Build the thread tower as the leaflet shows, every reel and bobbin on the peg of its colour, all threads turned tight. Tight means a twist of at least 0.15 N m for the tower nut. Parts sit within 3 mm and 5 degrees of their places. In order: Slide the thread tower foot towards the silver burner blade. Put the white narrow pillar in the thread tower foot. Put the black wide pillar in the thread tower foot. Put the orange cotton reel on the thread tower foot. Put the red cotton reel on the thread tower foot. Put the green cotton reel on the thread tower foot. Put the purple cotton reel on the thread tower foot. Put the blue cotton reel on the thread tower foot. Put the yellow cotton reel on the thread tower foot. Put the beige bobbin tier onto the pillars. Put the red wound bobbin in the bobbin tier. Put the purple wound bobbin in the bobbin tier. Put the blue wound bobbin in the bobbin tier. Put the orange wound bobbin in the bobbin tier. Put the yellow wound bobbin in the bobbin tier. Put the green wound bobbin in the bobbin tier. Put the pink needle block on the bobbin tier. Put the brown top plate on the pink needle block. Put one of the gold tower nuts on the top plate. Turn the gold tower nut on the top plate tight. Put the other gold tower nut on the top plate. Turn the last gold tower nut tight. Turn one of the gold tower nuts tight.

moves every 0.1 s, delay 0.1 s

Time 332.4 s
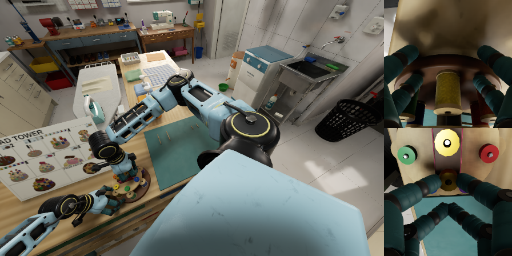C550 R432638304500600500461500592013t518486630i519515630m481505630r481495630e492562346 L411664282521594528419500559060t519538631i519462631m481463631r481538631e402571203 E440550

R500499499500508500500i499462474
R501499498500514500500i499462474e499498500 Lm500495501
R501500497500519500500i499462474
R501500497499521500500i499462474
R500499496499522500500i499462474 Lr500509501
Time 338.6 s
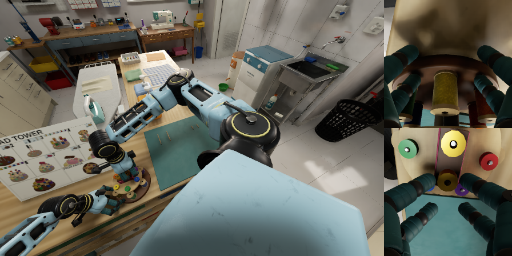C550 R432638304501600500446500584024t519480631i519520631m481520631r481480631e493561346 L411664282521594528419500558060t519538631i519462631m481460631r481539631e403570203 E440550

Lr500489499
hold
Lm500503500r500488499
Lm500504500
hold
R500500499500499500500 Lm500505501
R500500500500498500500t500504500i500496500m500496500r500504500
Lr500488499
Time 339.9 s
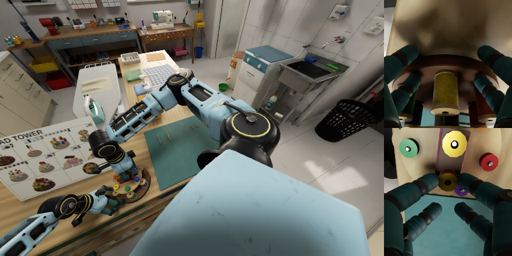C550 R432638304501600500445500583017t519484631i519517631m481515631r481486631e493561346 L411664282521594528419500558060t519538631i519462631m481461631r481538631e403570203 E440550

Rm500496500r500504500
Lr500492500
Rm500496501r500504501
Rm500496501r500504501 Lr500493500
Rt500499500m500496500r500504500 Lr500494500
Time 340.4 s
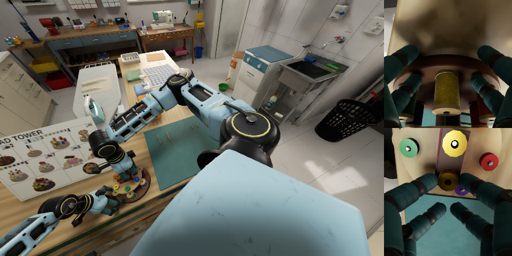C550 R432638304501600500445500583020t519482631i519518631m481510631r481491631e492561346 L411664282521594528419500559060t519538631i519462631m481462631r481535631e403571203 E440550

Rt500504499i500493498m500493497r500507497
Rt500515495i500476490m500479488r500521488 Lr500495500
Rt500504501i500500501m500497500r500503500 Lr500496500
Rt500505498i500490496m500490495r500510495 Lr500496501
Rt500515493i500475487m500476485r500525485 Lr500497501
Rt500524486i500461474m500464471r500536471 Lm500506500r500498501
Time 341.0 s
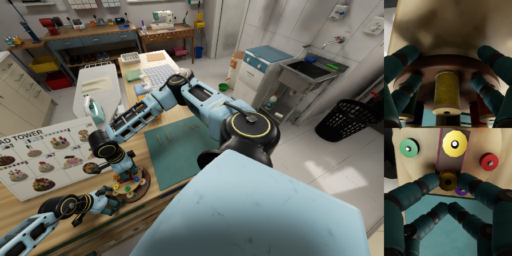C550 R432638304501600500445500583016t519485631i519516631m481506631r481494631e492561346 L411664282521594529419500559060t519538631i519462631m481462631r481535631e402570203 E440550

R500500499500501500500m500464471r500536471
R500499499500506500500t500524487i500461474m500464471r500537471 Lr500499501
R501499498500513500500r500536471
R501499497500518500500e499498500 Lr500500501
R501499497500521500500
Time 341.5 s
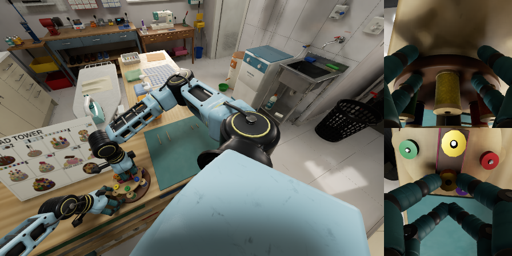C550 R432638304501600500450500586013t519486629i519515631m481505630r481496630e492561346 L411664282520594529419500558060t519538631i519462631m481462631r481535631e402570203 E440550

R501499496500521500500
R501499497500521500500 Lr500501501
R501500498500515500500
Lm500505501r500502500
hold
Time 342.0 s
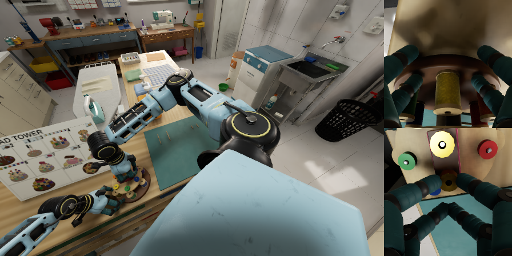C550 R433637303501600500475500597013t518486630i519515631m481505630r481496630e492561346 L411664282520594529419499559060t519538631i519462631m481462631r481535631e402570203 E440550

Lr500503500
hold
Lr500503501
Lr500504501
hold
Lm500503501
Lr500504500
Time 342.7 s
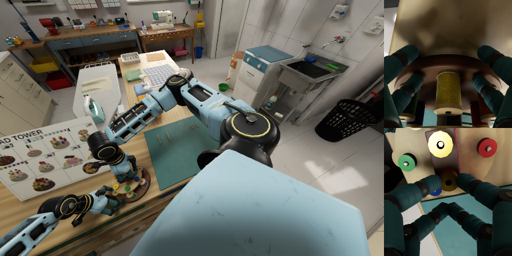C550 R433637303501600500477500597013t517486630i519515631m481505630r481496630e492561346 L411664282521594528419500559060t519538631i519462631m481463631r481536631e402570203 E440550

Lm500503500r500505500
hold
Lm500502500
Lr500506501
Rt501523488i499461474
R500500500500505500500i499461474 Lm500501501
R500500499500510500500i499461474
R501500498500515500500i498461474 Lr500507501
R501500497499518500500i498461474
R500500498499516500500i498461474 Lm500500501
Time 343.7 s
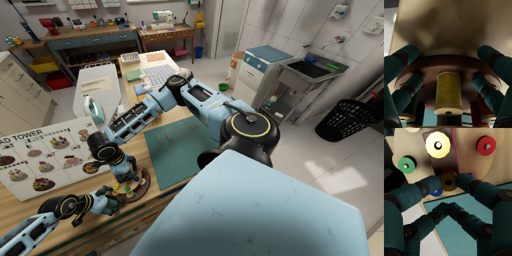C550 R433637303501600500485500599013t517486630i519515631m481505630r481496630e492562346 L411664282521594529419500559060t519538631i519462631m481463631r481537631e402570203 E440550

Rt502523488i498461474 Lr500508501
Ri498461474
R500500500500503500500i498461474
Ri498461474 Lm500499501r500509501
R501500500i497461473
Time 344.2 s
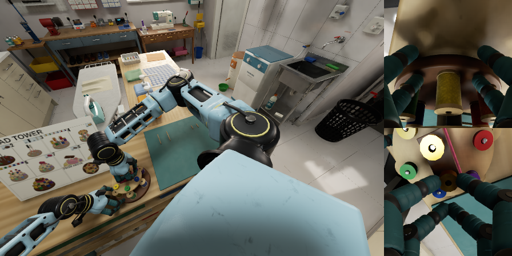C550 R432637302500600500498500600013t517486630i519515631m481505630r481496630e492562346 L411664282521594529419500559060t519538631i519462631m481463631r481536631e402570203 E440550

Ri497462474
Rt500518492i498470483m500471480r500529480 Lr500511500
Rt500506498i499489496m500489495r500511495
Rt500499500i500501500m500501500r500499500 Lm500499500r500512500
Rt499497500i500503500m500503500r500497500
Rt499495500i500504500m500505500r500495500 Lr500512500
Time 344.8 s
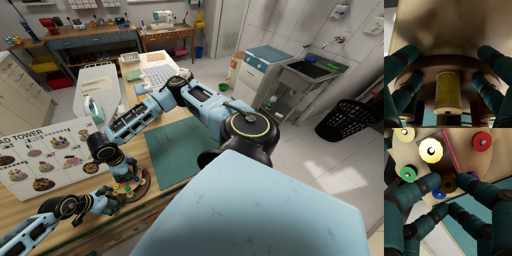C550 R432637302500600500499500600014t520485630i519515631m481506631r481494631e492562346 L411664282521594529419500559060t519538631i519462631m481463631r481536631e403570203 E440550

Rt499493501i500505500m500512500r500488500 Lr500512500
Rt500493501i500505499r500488500 Lr500512500
Rt500498501i500502500m500509500 Lm500497501
Rt500502500i500499500 Lr500512500
Rt500503500 Lm500496501
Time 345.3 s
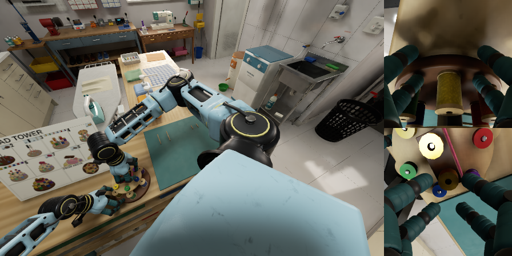C550 R433637302501600500499500600029t519477631i519522631m481518631r481482631e492562346 L411664282520594529419500559060t519538631i519462631m481464631r481537631e402570203 E440550

hold
Lr500512500
Lm500496501
hold
Lm500495501
Rt500499500i500502500m500502500r500498500
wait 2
Lm500495501r500511500
Lm500494501
hold
R500495500500499500500
R500485500500497500500 Lr500510500
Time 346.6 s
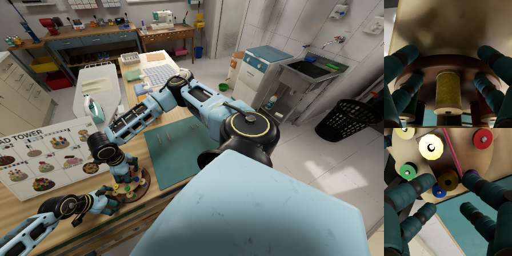C550 R433637302501600500499500600027t519479631i519522631m481522631r481478631e492562346 L411664282521594529419500559060t519538631i519462631m481463631r481539631e402570203 E440550

R499479499500490500500
R498480498500479500500e497488500
R496486498500468500500e494489498 Lm500494500
R494491497500462500500
R494495497500460500500 Lm500493500
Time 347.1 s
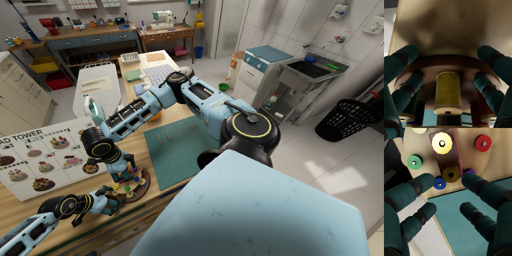C550 R432631302500600500480500598027t519479631i519522631m481522631r481478631e492559346 L411664282521594528419500559060t519538631i519462631m481463631r481539631e402570203 E440550

R495497497500460500500 Lr500509500
R495498497500459500500t500501500i500497499m500497499r500503499
R495498498500459500500t500505499i500491498m500492498r500509498
R495499498500459500500t500501500i500497500m500497500r500503500e493497496 Lm500493501
R495499498500460500500t500499501i500501501m500501501r500499501e493496496
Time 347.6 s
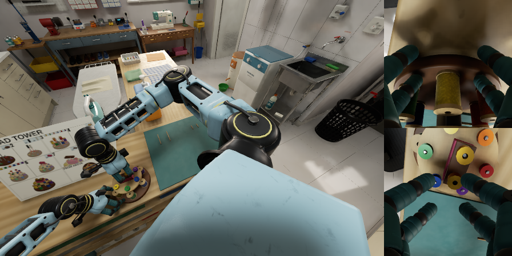C550 R430630301500600500430500571023t519480631i519519630m481519630r481481630e489558345 L411664282520594529419500559060t519538631i519462631m481462631r481538631e402570203 E440550

R495499497500460500500r500496501e493496496
R495499497500460500500e495497497
R495499497500459500500e495498497
R495499497500459500500e495498497
R494499497500459500500e494499496
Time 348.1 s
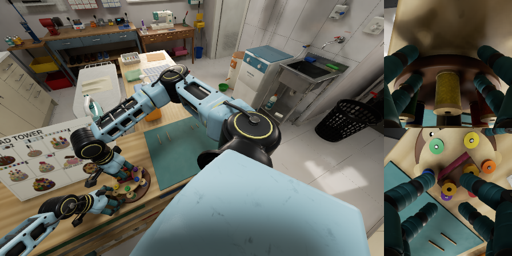C550 R428629300500600500402500522024t519479632i519520631m481520631r481480631e487557344 L411664282521594529419500559060t519538631i519462631m481462631r481538631e402571203 E440550

R494499497500459500500e494499496 Lr500509500
R495498497500460500500e494498496
R495499497500460500500 Lr500508500
R495499497500460500500 Lm500492501
R495499498500459500500
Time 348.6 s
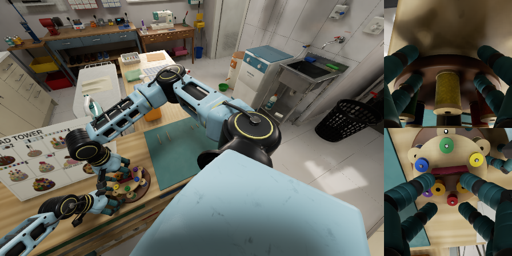C550 R426629298500600501406500465025t519479632i519520631m481520631r481480631e485556342 L411664282521594529419500559060t519538631i519462631m481462631r481538631e402570203 E440550

R495499498500459500500
R495499497500459500500
R495499497500459500500e496497497
R495498497500459500500e494495496
R495498497500460500500
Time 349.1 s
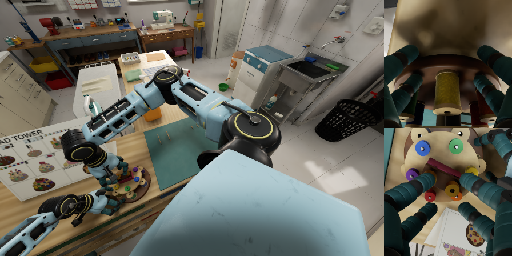C550 R423629297500600500441500419025t519479632i519520631m481520631r481480631e484556341 L411664282521594528419500559060t519538631i519462631m481462631r481539631e403571203 E440550

R495499497500460500500
R495499497500460500500
R495499498500459500500 Lr500507500
R495499498500459500500
R495499497500459500500e495497496 Lm500492500
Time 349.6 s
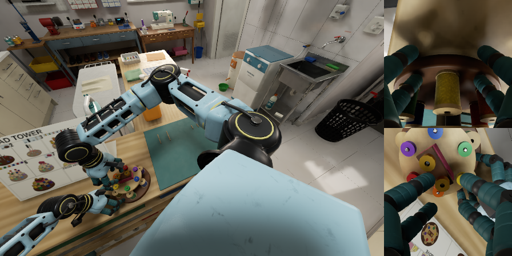C550 R421627296500600500495500400025t519479632i519520631m481520631r481480631e482554340 L411663282521594528419500559060t519538631i519462631m481462631r481539631e402570203 E440550

R495500497500459500500
R495500497500459501500
R495501497500460501500 Lr500507500
R495503497500460500500
R496507498500463500500
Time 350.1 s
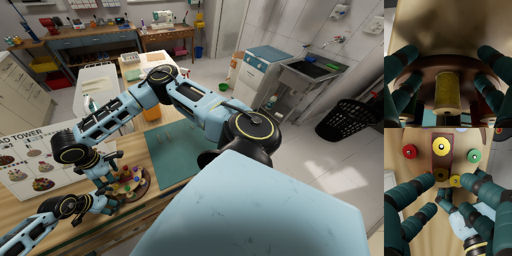C550 R419627295499600500551500414025t519479632i519520631m481520631r481480631e480554338 L411664282521594529419500559060t519538631i519462631m481462631r481539631e402570203 E440550

R496511498500468500500
R497512499500477500500
R499508499 Lr500506500
hold
hold
